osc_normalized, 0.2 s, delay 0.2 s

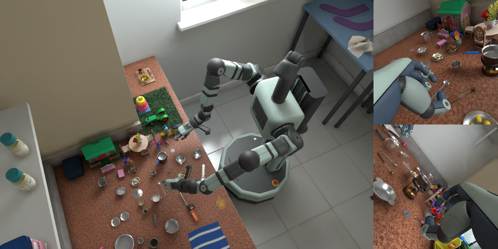R 555 -56 72, 48 12 -87, 84 22 49, 13, tips 15 22 91, 14 57 92, 5 36 62, -8 34 55. L 659 166 97, -6 -50 -86, -99 12 0, 11, tips 14 -23 90, 15 -56 92, 5 -37 63, -8 -34 56. Base. Camera 705 683 1557, -13 -48 -87, -96 28 -1

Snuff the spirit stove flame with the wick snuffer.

[0.000, 0.000, 0.000, 0.000, 0.000, 0.000, 0.68, 0.000, 0.000, 0.000, 0.000, 0.000, 0.000, 0.000, 0.000, 0.000, 0.000, 0.000, 0.000, 0.009, -0.004, -0.116, 0.000, 0.003, -0.008, 0.73, 0.000, 0.000, 0.000, 0.000, 0.000, 0.000, 0.000, 0.000, 0.000, 0.000, 0.000, 0.000, 0.000, 0.000, 0.000]
